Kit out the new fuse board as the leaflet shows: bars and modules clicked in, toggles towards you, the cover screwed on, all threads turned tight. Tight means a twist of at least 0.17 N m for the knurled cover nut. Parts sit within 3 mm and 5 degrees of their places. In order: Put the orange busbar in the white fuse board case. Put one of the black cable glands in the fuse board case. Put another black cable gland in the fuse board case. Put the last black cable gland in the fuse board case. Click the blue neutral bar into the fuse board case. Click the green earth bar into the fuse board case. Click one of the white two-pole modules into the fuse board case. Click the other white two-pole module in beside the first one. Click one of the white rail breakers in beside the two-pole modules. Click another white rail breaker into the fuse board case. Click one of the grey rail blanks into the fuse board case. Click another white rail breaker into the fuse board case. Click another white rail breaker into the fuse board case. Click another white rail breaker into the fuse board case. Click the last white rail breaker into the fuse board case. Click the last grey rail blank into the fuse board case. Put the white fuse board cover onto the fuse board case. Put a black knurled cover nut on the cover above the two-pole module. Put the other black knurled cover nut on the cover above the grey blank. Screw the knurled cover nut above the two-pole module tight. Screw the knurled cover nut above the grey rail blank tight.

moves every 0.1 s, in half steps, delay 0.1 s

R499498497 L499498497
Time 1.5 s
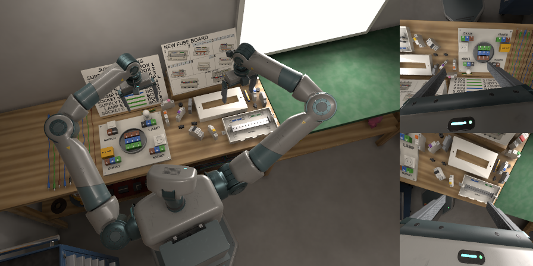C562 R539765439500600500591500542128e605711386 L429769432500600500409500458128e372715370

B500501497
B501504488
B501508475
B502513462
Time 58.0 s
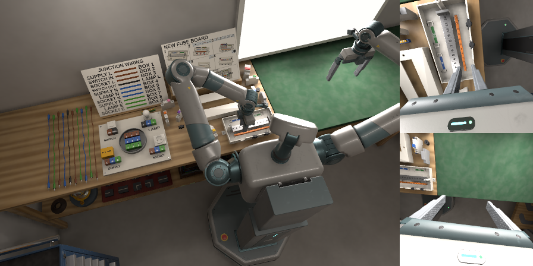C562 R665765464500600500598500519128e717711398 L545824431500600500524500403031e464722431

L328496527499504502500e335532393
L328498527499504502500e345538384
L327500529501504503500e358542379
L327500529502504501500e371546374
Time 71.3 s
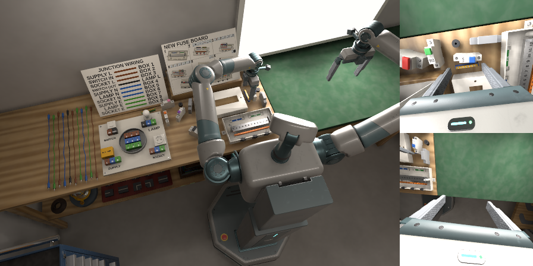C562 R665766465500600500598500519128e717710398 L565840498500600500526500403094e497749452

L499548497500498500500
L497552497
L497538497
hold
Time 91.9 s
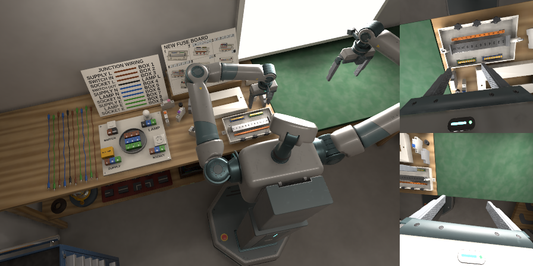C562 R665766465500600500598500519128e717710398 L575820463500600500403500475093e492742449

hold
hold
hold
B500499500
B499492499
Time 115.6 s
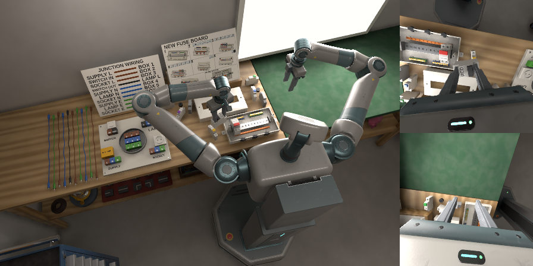C562 R612800480501600500525500403056e693752462 L524811438500600500425500434044e443738415

L611498514501382498500e597458580
L611498514501382498500e601456573
L611498514501384498500e604456568
L606500512501390498500e603460559
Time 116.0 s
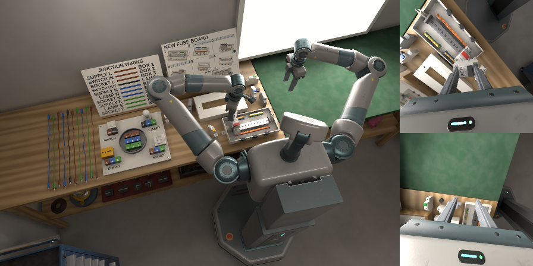C562 R612800480501600500525500403056e693752462 L541811440500600500479500402044e458731427

L587510511501408498500e588472548
L564528508501430498500
L538562503501456498500
L517592501
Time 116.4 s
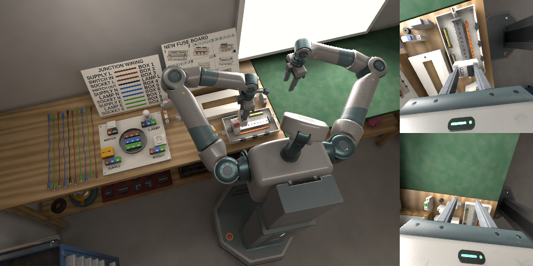C562 R613800480500600500525500403056e693752462 L553815442500600500521500402044e470728434

L505596498
L501580498
L499548497500500500500
L500524496
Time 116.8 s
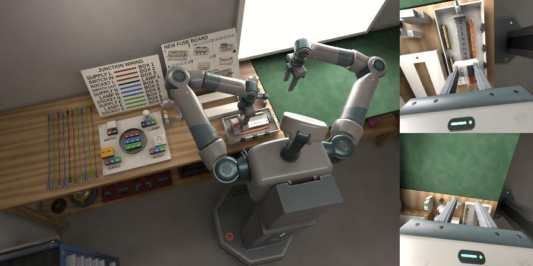C562 R612800480500600500525500403056e693752462 L553828442500600500525500403044e472737438

hold
hold
hold
hold
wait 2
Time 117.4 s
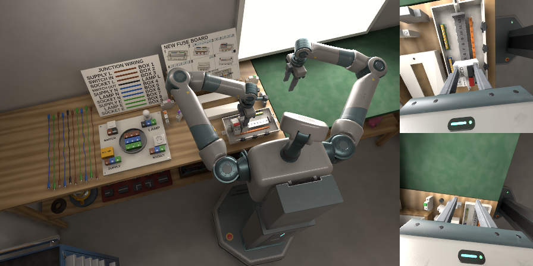C562 R612800480500600500525500403056e693752462 L554830442500600500525500403044e472738439

R496498498 L496496498
hold
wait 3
L495502496
L492506494
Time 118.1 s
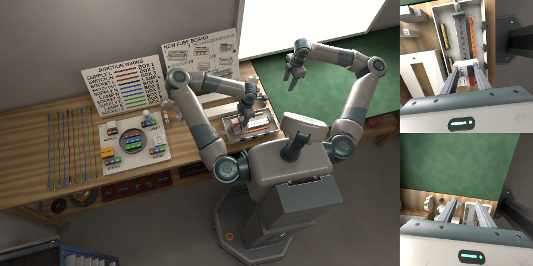C562 R612800480500600500525500403056e692752462 L553830442500600500525500403044e472738439

L490508493
L493508495
L496510498e504504502
L499514497
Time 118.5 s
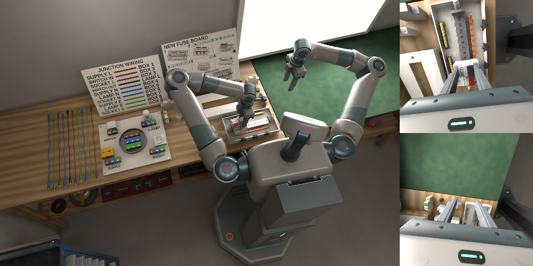C562 R612800480500600500525500403056e692752462 L552831442500600500525500403044e471739438

L499520497
L499526497
R499498497 L497532497
L497538497
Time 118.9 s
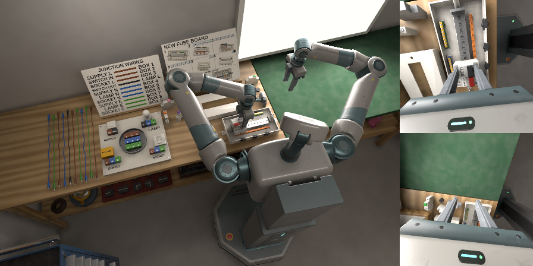C562 R612800480500600500525500403056e692752462 L552833442500600501525501403044e471739439

L497536497
L497530497
L497514497
L497498497
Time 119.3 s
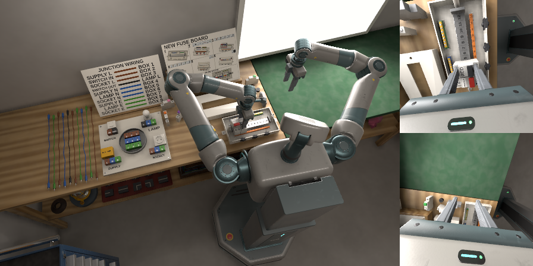C562 R612800480500600500525500403056e692752462 L552833442500600500525500403044e471740439

L497494497
hold
hold
hold
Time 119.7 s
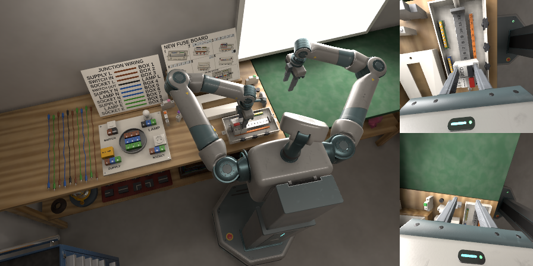C562 R612801480500600500525500403056e692752462 L552833442501600500525500403044e471740439

hold
hold
L497496497499500502512
L497498497
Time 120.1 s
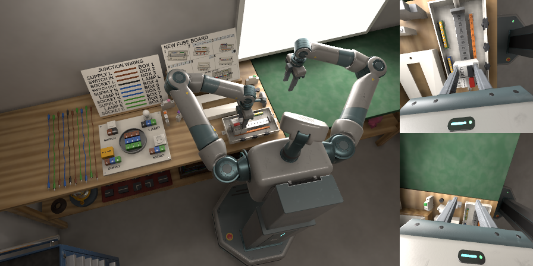C562 R612800480500600500525500403056e692752462 L552833442500600500525500403056e471740439

hold
L499498497
L501482498
L496462498
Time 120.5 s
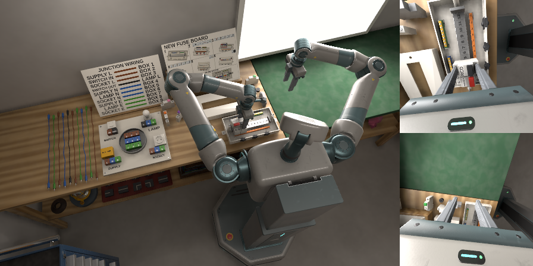C562 R612800480500600500525500403056e692752462 L552833442500600500525500403056e471740439

L481448503500506500500
L457444508500510500500e455466462
L417458517500520500500
L381474526500528500500
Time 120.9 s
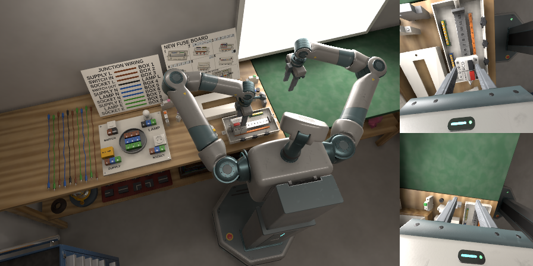C562 R612800480500600500525500403056e692752462 L547825443500600500521500402056e466735434

L353488534500534500500
L339496536500538500500
L334498538500540500500e378534392
L332500538502540501500e394534392
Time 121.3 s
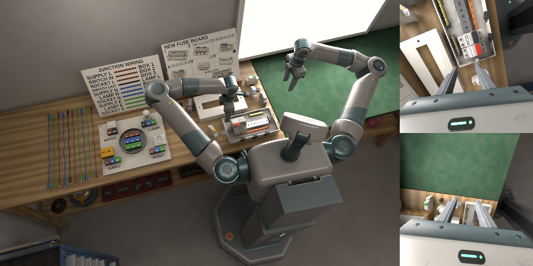C562 R612800480500600500525500403056e692752462 L524824449501600500501500400056e446740419

L332500538502542501500e406530393
L332500538501542503500
L332498538501542503500
L332500538499540502500
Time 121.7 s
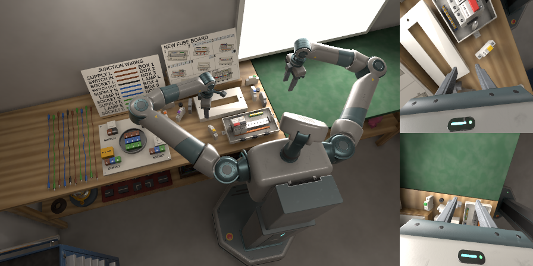C562 R612800480500600500525500403056e692752462 L498824455501600500479500402056e432744402

L334502538499540502500
L341506537499538502500e466526442
R501498498 L368520529501532503500e475524457
L402530521501524503500e485520474
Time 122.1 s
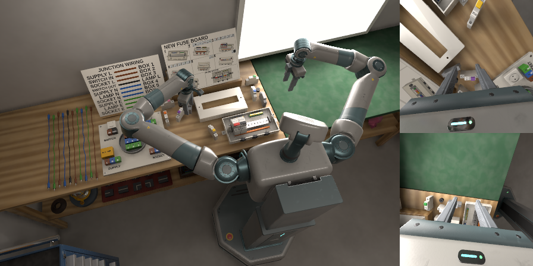C562 R612800480501600500525500403056e692752462 L473825461501600499460500408056e425749391

L443528513
hold
L490506502
L498500499502502501500
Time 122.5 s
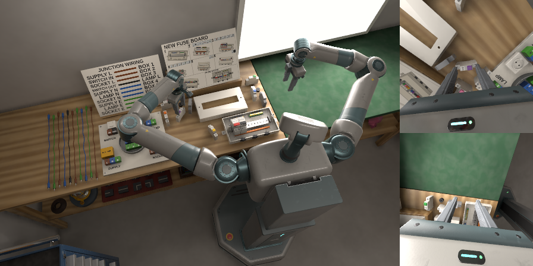C562 R612800480501600500525500403056e692752462 L466829463500600500455500411056e424751389

hold
hold
L503498499500500500500
L503500499
L503514499
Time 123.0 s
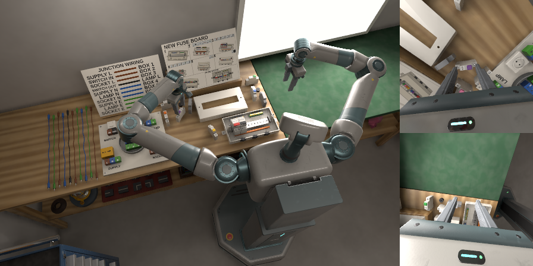C562 R612800480501600500525500403056e692752462 L465829463500600500454500411056e424751389

L503532499
L503546497
L504550500
L505538498
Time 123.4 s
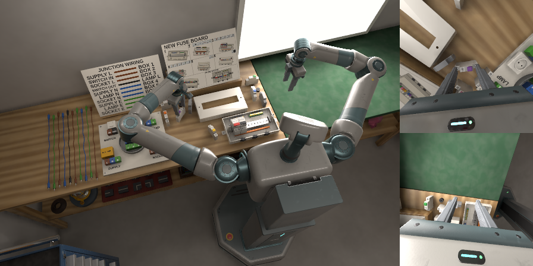C562 R612800480501600500525500403056e692752462 L466834463500600500454500411056e424754390

L503520499
hold
hold
hold
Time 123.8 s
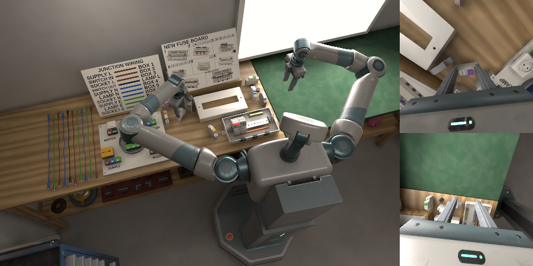C562 R612800480501600500525500403056e692752462 L466838463500600500454500411056e424755390

hold
hold
L503498499
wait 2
L503498499500502500460
L503498499500502500460
L503498499500500500460
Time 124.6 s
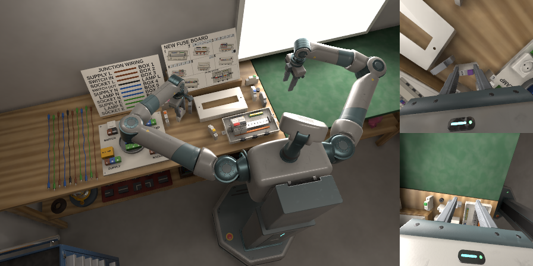C562 R612800480501600500525500403056e692752462 L466838463500600500454500411044e424755391

L503498499500500500490
L501488498500500500490
L501470498500500500490
L505434498
L513394495502498501500e505458498
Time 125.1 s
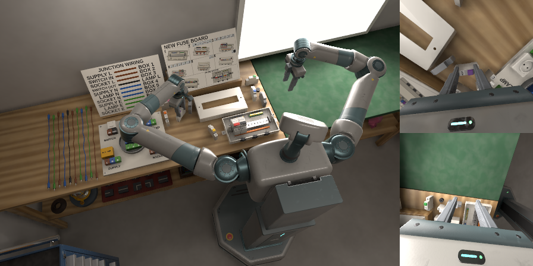C562 R612800480501600500525500403056e692752462 L466836463500600500454500411044e424754390

L539372490500492500500e511444505
L574368484500484500500e522434520
L612392476500476500500e533436540
L641428470500470500500e541446557
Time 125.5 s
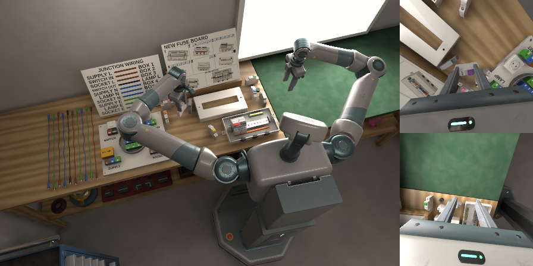C562 R612800480501600500525500403056e692752462 L473817462500600500458501409044e426745392

L657462467500466500500e550452571
L664484465498464499500e559456581
L667494464498462499500e568458590
L668498462499462497500e581460595
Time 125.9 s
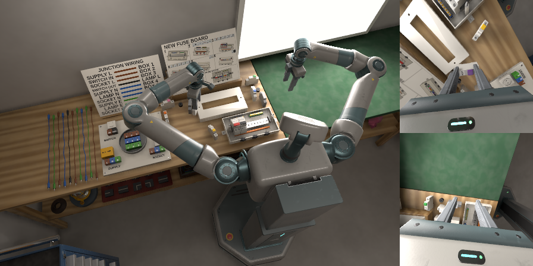C562 R612800480501600500525500403056e692752462 L496811458499600500475500403044e434737403

L670498463501462498500e589458596
L670498463501464498500e600454597
L670498463501464498500
L670498463499464497500
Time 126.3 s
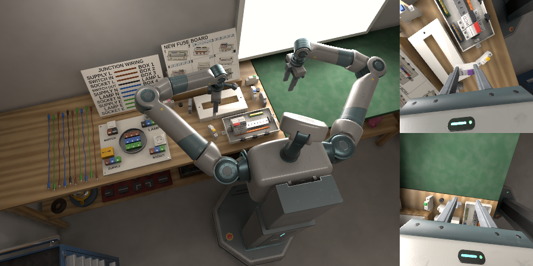C562 R612800480501600500525500403056e692752462 L522811452499600500495500400044e449730418

L670500463499462497500
L667500464499462497500e642462586
L648506467501466498500e635468572
L620516473501474498500e613480556
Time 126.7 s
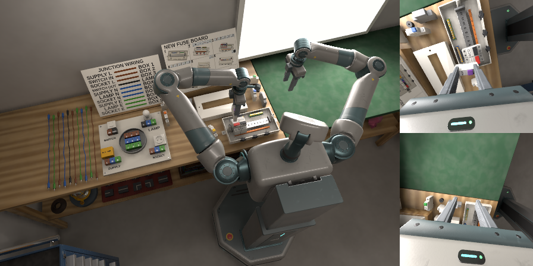C562 R612800480501600500525500403056e692752462 L548811447499600500515500401044e470723431

L582544480501482498500
L546580489
L519598495
L503594497
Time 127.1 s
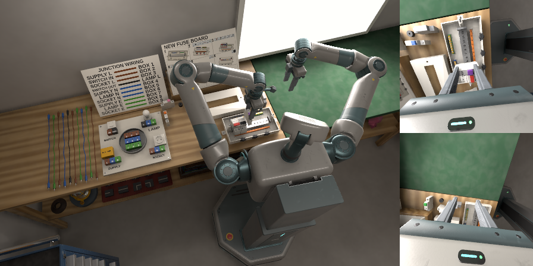C562 R612800480500600500525500403056e692752462 L561818445500600500525500403044e481726439

L501568498
L500538496
hold
hold
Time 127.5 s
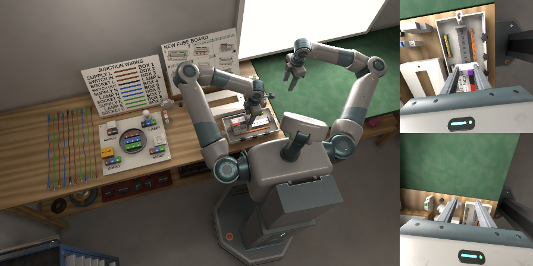C562 R612800480500600500525500403056e692752462 L562829444500600500525500403044e482732441

hold
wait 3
L496498498
hold
hold
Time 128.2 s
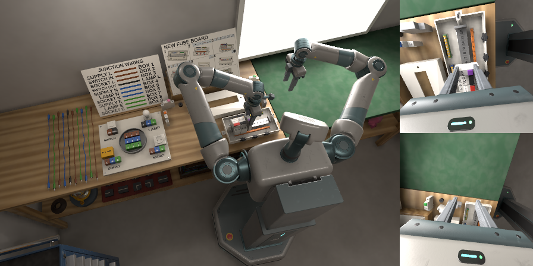C562 R612800480500600500525500403056e692752462 L561830444500600500525500403044e482732441

L497498497
hold
hold
L492502494
L487506495e493502497
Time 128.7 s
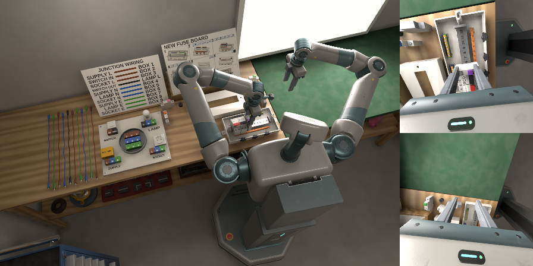C562 R612800480500600500525500403056e692752462 L561830444500600500525500403044e482732441

L487510495
L492510494
L495510496
L497514497
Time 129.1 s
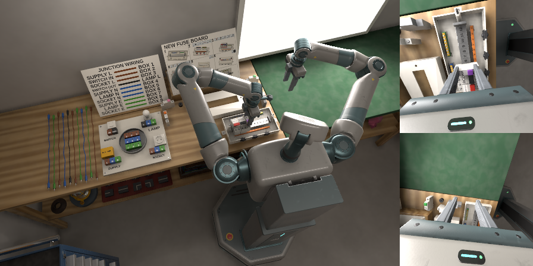C562 R612800480500600500525500403056e692752462 L560831444500600500525500403044e481733441

L497520497
L497528497
L497534497
L497538497
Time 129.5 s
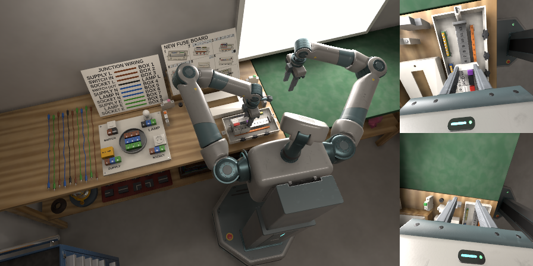C562 R612800480500600500525500403056e692752462 L560833444500600501525501403044e481734442

hold
L497530497
L497514497
L497498497
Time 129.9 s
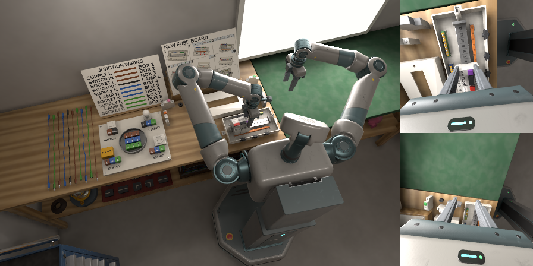C562 R612800480500600500525500403056e692752462 L560833444500600501525501403044e481735442

L497496497
L497494497
hold
hold
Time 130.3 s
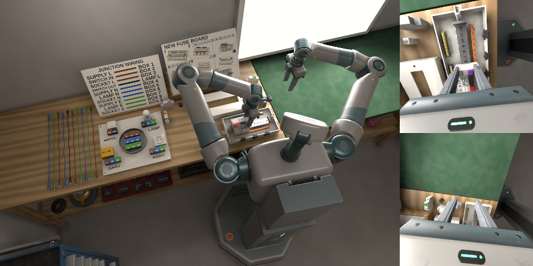C562 R612800480500600500525500403056e692752462 L560833444500600501525501403044e481734442

hold
hold
R513482505e510482491 L499496497497500501512
R531468515e524466480 L499498497
R564458534e542468468
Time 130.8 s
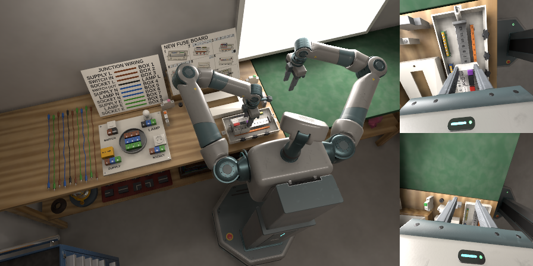C562 R614799481501600500525500403056e694750461 L559833444500600500525500403056e481734442

R592460550e557480459 L499498497
R614472564 L499484497500500500500
R619484568 L499466502e496476490
R602494556 L503448514
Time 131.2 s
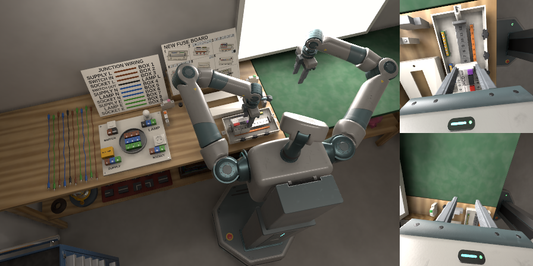C562 R629794490500600500525500403056e703748454 L559831444500600500525500403056e480733441

R576498541e532504475 L508442532500502500500
R544498523e517498485 L519454567500504500500
Re508494492 L529472601500506500500
L536488630500508500500
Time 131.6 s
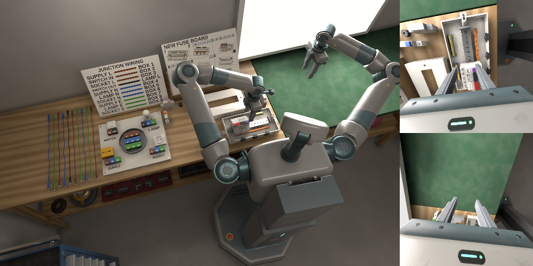C562 R639794495500600500525500403056e707748450 L562824452500600500524500403056e482730441

L540496647500510500500
R501498498 L542498652503510499500
L543500655503510499500
L542504652503510499500
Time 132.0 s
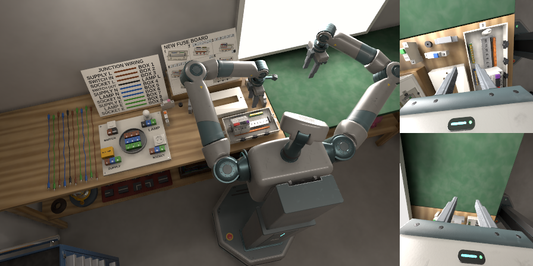C562 R639794496500600500525500403056e708748450 L569824476500600499519499402056e492736446

L539510645503508499500e589546536
L532522620503508499500
L524530588
L513526551
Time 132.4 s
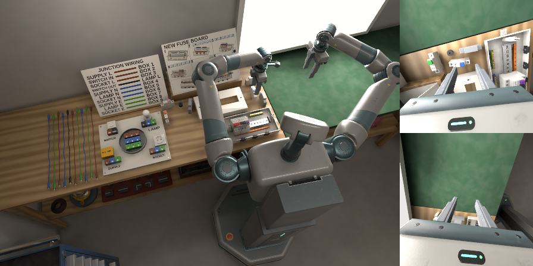C562 R640794496500600500525500403056e708748450 L574826496500600498514498401056e504742451

hold
L501506509
hold
L498500499502500501500
